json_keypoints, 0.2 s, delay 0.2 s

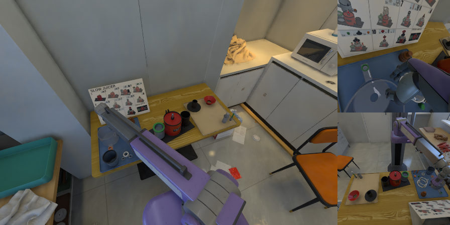R 731 322 819, -22 34 -91, 49 -77 -41, 29, tips 15 26 122, 24 70 123, 6 70 123, -9 31 78, -18 32 70. Base. Head -20 49. Camera 30 145 1671, 62 -23 -75, -35 -94 0
{"arm": {"points": [756.6, 280.4, 928.4, 718.5, 340.7, 828.7, 742.7, 302.7, 808.7], "thumb": [15.3, 25.6, 121.9], "index": [23.7, 69.7, 122.6], "middle": [6.2, 70.1, 123.0], "ring": [-9.0, 31.5, 78.2], "little": [-18.1, 32.2, 70.2]}, "base": [0.0, 0.0, 0.000], "head": [-0.353, 0.852]}

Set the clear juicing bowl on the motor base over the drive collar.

{"arm": {"points": [757.0, 280.3, 928.0, 721.4, 336.8, 826.4, 740.8, 306.4, 810.4], "thumb": [15.3, 31.6, 121.9], "index": [23.7, 66.7, 122.6], "middle": [6.2, 64.2, 123.0], "ring": [-9.0, 31.2, 77.3], "little": [-17.5, 32.7, 71.1]}, "base": [0.1, 0.1, 0.000]}
